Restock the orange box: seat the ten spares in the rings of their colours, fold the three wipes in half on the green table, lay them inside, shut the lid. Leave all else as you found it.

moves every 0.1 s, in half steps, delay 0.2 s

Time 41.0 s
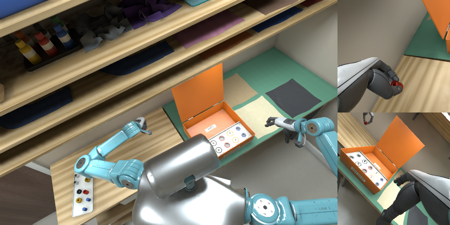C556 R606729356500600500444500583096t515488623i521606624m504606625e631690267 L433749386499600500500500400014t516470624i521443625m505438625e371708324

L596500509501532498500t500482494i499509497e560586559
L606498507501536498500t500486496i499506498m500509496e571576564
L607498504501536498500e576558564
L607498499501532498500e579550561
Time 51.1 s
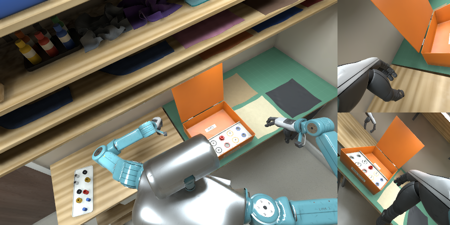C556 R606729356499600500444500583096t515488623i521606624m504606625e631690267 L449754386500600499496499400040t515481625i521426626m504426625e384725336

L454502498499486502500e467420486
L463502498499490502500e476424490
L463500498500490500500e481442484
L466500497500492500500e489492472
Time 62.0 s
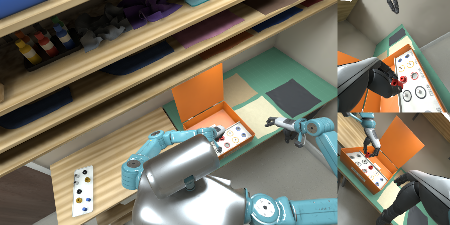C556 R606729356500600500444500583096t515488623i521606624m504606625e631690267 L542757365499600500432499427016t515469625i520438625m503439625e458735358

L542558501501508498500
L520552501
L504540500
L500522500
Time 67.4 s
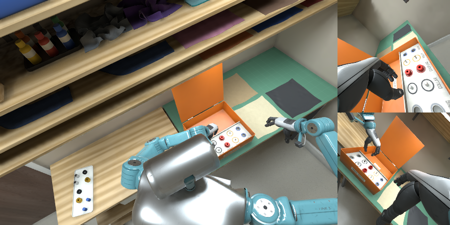C556 R606729356499600500444500583096t515488623i521606624m504606625e631690267 L526757371502600500440501420032t515477625i521430626m504430626e446743352

L396492534501478498500
L396494531501478498500
L396496529500478500500
L397496528500478500500
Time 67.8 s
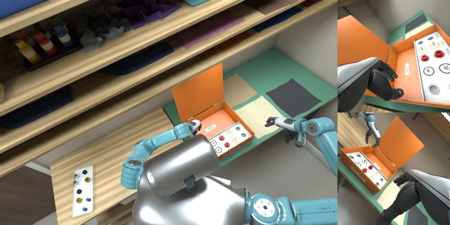C556 R606729356499600500444500583096t515488623i521606624m504606625e631690267 L502755379504600501456503410032t515477625i521430626m504430626e423743349

L396496525501480498500
L394496521503480499500e405472467
L393498519502478501500e405464462
L392498512500476500500
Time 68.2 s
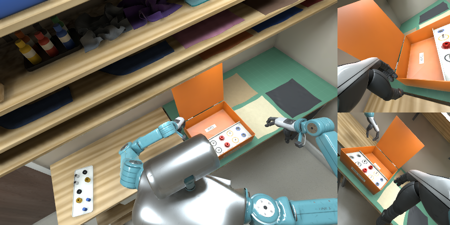C556 R606729356499600500444500583096t515488623i521606624m504606625e631690267 L483754384505600502469503405032t515477625i521430626m504430626e409741345

L393500505501474498500
L392500498501472498500
L391502495503468499500
L394502495503468499500e428438429
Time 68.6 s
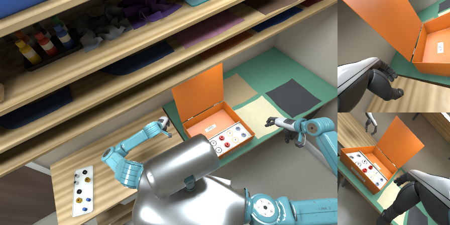C556 R606729356499600500444500583096t515488623i521606624m504606625e631690267 L460754387505600504485504401032t515477625i521430626m504430626e390732335

L396502494503470499500e452472416
L393502490503470499500e476504404
L391504486503470499500e491520395
L389504481502470501500
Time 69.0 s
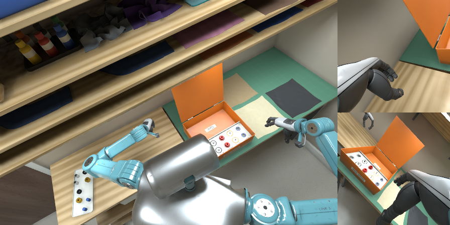C556 R606729356499600500444500583096t515488623i521606624m504606625e631690267 L435754386506600507510506401032t515477625i521430626m504430626e374722314

L392504476502468501500
L393506468502466501500
L397506461501466498500
L401508452503466499500
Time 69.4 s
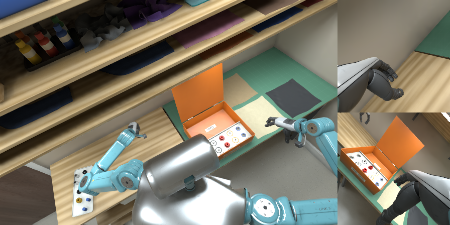C556 R606729356499600500444500583096t515488623i521606624m504606625e631690267 L413754382505599510531508405032t515477625i521430626m504430626e376727293

L407510443502466501500
L415512432502464501500e538504409
L423516426504464502500
L429518423504466502500
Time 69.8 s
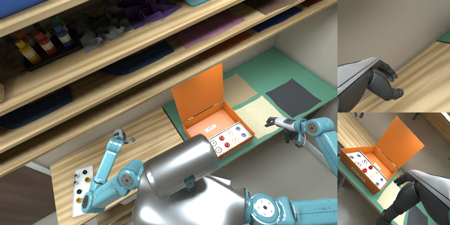C556 R606729356499600500444500583096t515488623i521606624m504606625e631690267 L394755373504599513551509414032t515477625i521430626m504430626e381730279

L433522418502468501500
L437524415502468501500
L438524414502468501500e565490427
L439522415502468501500e561488439
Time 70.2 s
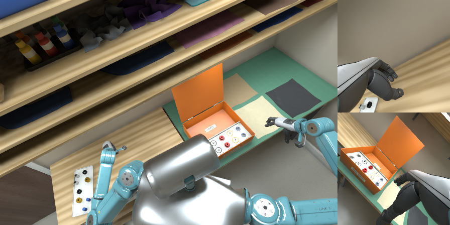C556 R606729356500600500444500583096t515488623i521606624m504606625e631690267 L377760354500599515572511432032t515477625i521430626m504430626e396730256

L439522415504468500500e564490447
L440522413504470500500e560488454
L441520411502474501500e552480457
L444518410502478501500
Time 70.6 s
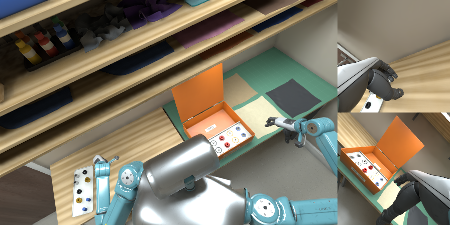C556 R606729356500600500444500583096t515488623i521606624m504606625e631690267 L366764339496598517584512448032t515477625i521430626m504430626e406728247

L447518407501482503500e536454458
L450518406499482502500e516432459
L450518406500482500500e510428462
L451524409502480501500e513454478
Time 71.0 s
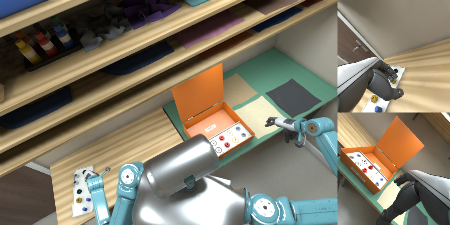C556 R606729356500600500444500583096t515488623i521606624m504606625e631690267 L353768317492598518592514464032t515477625i521430626m504430626e416718235

L450530415502480501500
L456538431502482501500e508500497
L463544453502488501500e496506503
L475542474e486504506
